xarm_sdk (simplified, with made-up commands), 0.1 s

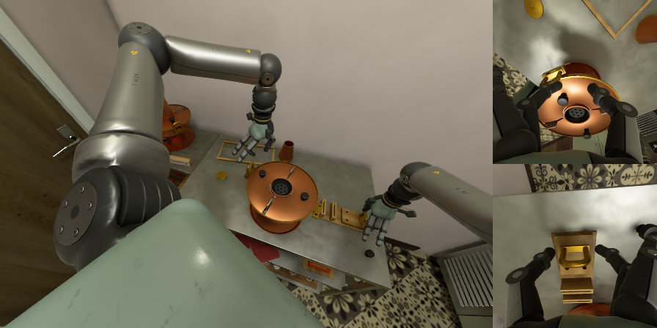R 666 -125 54, 0 1 -100, -92 -40 -1, 64, tips 0 -41 145, 23 102 130, 0 40 147, -23 98 133. L 505 343 256, -1 -1 -100, 93 -36 0, 40, tips 0 30 145, 23 -102 129, 0 -28 147, -23 -103 129. Base. Head 43 49. Camera 114 55 727, 48 45 -75, 68 -73 0
right.set_servo_cartesian([665.8, -125.4, 53.9, -179.7, 0.4, -66.3])
right.set_gripper_position(429)
right.move_thumb(0.0, -41.3, 145.0)
right.move_index(23.0, 102.0, 129.8)
right.move_middle(0.0, 40.0, 146.7)
right.move_ring(-23.0, 98.1, 133.1)
left.set_servo_cartesian([505.2, 342.6, 256.0, -179.8, 0.4, 68.6])
left.set_gripper_position(268)
left.move_thumb(0.0, 29.5, 144.7)
left.move_index(23.0, -102.2, 129.1)
left.move_middle(0.0, -27.9, 146.8)
left.move_ring(-23.0, -102.6, 129.1)
base.move(0.0, 0.0, 0.0)
head.move(42.7, 48.7)

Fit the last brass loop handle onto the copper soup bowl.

right.set_servo_cartesian([663.2, -120.3, 52.9, -179.8, 0.4, -67.1])
right.set_gripper_position(434)
right.move_thumb(0.0, -41.7, 145.1)
right.move_index(23.0, 102.3, 129.7)
right.move_middle(0.0, 40.4, 146.7)
right.move_ring(-23.0, 101.8, 129.5)
left.set_servo_cartesian([505.2, 342.7, 255.9, -179.8, 0.4, 68.6])
left.set_gripper_position(269)
left.move_thumb(0.0, 30.3, 145.0)
left.move_middle(0.0, -28.5, 146.6)
left.move_ring(-23.0, -102.9, 128.8)
base.move(0.1, 0.1, 0.0)
